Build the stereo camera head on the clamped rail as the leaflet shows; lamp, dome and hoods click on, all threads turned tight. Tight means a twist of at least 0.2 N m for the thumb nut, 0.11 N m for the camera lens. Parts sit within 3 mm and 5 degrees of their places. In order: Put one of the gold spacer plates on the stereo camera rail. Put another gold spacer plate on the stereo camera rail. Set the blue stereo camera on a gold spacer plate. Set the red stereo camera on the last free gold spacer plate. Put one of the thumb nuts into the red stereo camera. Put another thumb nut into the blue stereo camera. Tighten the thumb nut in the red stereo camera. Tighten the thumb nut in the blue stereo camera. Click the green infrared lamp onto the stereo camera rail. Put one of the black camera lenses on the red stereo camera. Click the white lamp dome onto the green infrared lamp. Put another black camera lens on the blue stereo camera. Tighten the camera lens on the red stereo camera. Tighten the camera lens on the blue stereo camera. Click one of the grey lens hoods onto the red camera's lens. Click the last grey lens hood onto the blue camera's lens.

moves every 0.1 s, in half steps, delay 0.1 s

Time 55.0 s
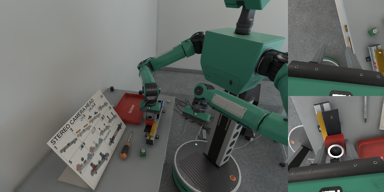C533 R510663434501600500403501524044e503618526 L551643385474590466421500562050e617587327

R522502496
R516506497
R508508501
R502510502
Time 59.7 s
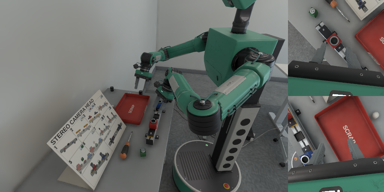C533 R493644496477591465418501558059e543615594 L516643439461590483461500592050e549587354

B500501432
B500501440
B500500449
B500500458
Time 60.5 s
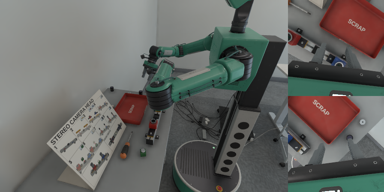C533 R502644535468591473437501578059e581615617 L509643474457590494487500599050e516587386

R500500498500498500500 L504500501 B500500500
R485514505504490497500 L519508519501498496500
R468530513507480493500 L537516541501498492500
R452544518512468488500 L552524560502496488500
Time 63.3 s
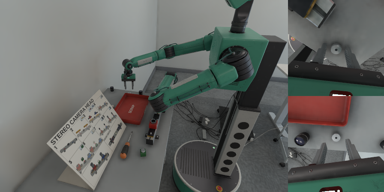C533 R468675548502600499400502498048e552606586 L546685517500600500472500596047e521623429

L502500498500500500460
L500500500500500500460
L502498500500500500463
hold
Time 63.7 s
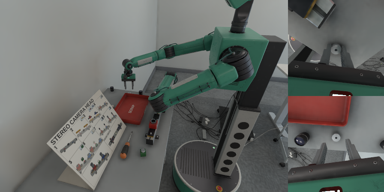C533 R468675548502600499400502498048e552606586 L546686517500600500472500596025e521624429

hold
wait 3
R502518498 L500478500
R502538498 L500452500
R502544498 L502426498500494500500e482466503
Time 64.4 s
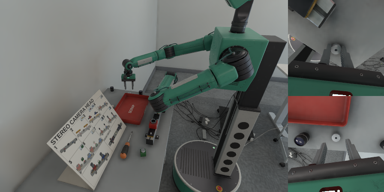C533 R468676548501600499400501498048e552607586 L546684517500600500472500596025e520623429

R502536500 L501408496500486500500e480462501
R502528500 L498400486500478498500e481462493
R504524499500500500460 L492402473500474498500
R504512497500500500460 L482418450500472500500
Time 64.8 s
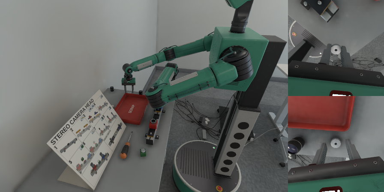C533 R468685548502600499400502498048e552610583 L546666516500600501463499593025e516615429

R502504498500500502460 L474436425500470500500
R502498498500500502475 L469460410498468500500
L464478401498464500500
L461488399498464500500
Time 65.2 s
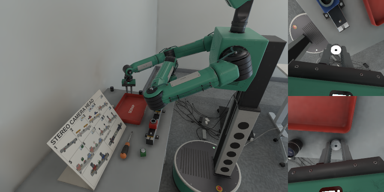C533 R468687548501600499400501498024e552611582 L540652502500600501444499583025e514610415

L461490399500464500500
L464492401500462500500e528480388
L464492401498462500500e534478387
L464490401498462500500e542476394
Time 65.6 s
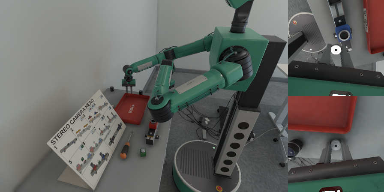C533 R468687548501600499400501498024e552611582 L532650481500600501423499564025e519607390

L464490401500462500500e548472397
L464490401500462500500e553468402
L464490401498462500500e558468406
L464490403498462500500e559466415
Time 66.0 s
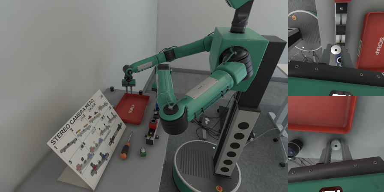C533 R468687547501600499400501498024e552611582 L524648459500600501408499539025e530601367

L464490401500464500500
L464490401500466500500
L464494401498466500500
L464506403498468500500
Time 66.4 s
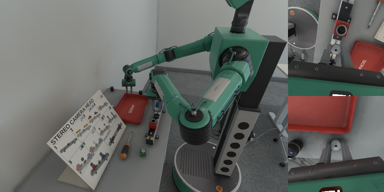C533 R468687547501600499400501498024e552611582 L516646437500600501401500513025e544593349

L469522410500470500500
L477550435500474500500
L488574463498478500500
R502498502 L496574487498484500500
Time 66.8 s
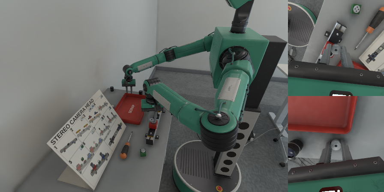C533 R468687547501600499400501498024e552611582 L509652419500600501400500491025e557588339

L502556498498492502500
L502530502500496502500
L504508501
hold
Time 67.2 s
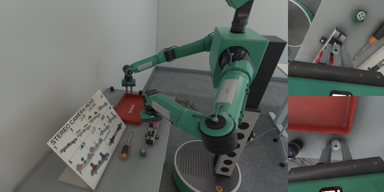C533 R468687547501600499400501498024e552611582 L508664417500600500401500483025e557592340

hold
L502498502
hold
L503498504
R503496504
L503498504
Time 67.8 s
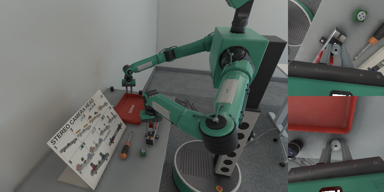C533 R468687547501600499400501498024e552611582 L508664417500600500402500483025e557592340

hold
hold
hold
L504502501
L504508501e493500505
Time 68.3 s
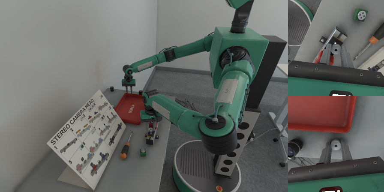C533 R468687548501600499400501498024e552611582 L508664417500600500402500483025e557592340

L504510501
L502508502
L504508501
L502508502
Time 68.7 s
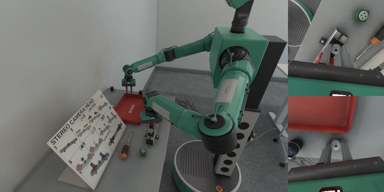C533 R468687548501600499400501498024e552611582 L509667417500600500402500483025e557592340

L502508502
L502506502
L502502502
hold
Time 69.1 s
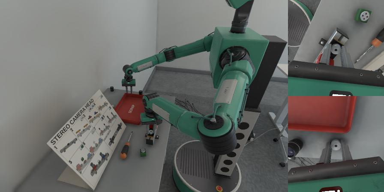C533 R468686548501600499400501498024e552611582 L509669417500600500402500483024e556593340

hold
R502476502 L502500502500546500500
R504450499500498500500 L502500502500592500500
R508424497500478500500 L500500502500610500500
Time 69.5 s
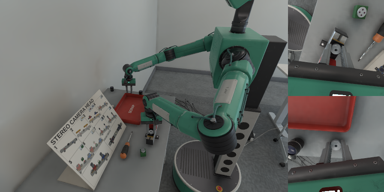C533 R468683548501600499400501498024e552611583 L509669417500600500400500505024e556592340

R516412489500456498500 L500500502500612500500
R535420476500442498500 L500500502500612500500e492494503
R550440461500434500500 L500500502498610500500
R558464456500430500500 L500500502498612500500
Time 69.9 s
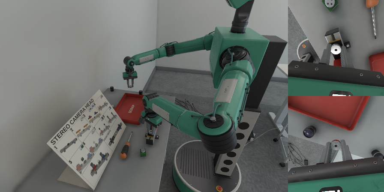C533 R473667544501600499406501465024e553603590 L509669417500600500435500576024e556592340

R561478454500430498500e508502515 L500500502500612500500
R561490452502432498500 L500500502500610500500
R559496452502430500500 L500500502500612500500
R556496456500430500500 L500500502500612500500
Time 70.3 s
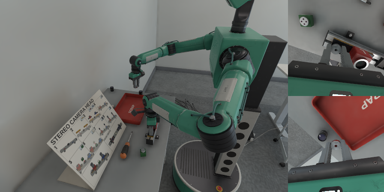C533 R485663534500600500436500423024e555602595 L509669417500600500511500599024e556591341

R558496456500430498500 L500500502500614500500
R558496456500430498500 L500500502500612500500e491496506
R556494456500430498500 L502500502500610500500
R556496456500432498500 L502500502500612500500
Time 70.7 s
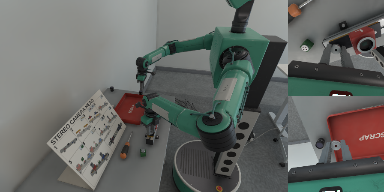C533 R497662524500600500484500401024e556602597 L509669417500600500580500560024e555590341

R557496454500432500500 L502500502500614500500
R559494454500430500500 L502500502500612500500
R561494454500430498500 L502500502500610500500e492492503
R565494449500430498500 L502500502500612500500
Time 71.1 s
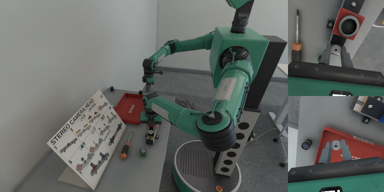C533 R509661515500600500535500406024e555600596 L509669417500600500598500482024e555589341

R566496447500432500500 L502500502500612500500
R572498444500432500500 L502500502500612500500
R572502446500438498500 L502500502498612500500
R558514458500454498500 L502500502498612500500
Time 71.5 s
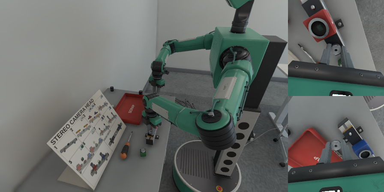C533 R526661502500600500580499439024e552599591 L509669417500600500545500410024e554588341

R536526474500472498500e497522482 L502500502500612500500
R518520489500486498500 L502500502500612498500
R506506499 L502500502498612498500e492494503
L500500502498612500500
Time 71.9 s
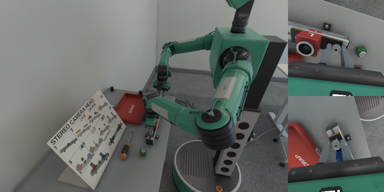C533 R530664498501600499587498451024e552602589 L509669417500600500475500403024e554587341

L500500502500604500500
L500500500500564500500
L502500500498524500500
hold
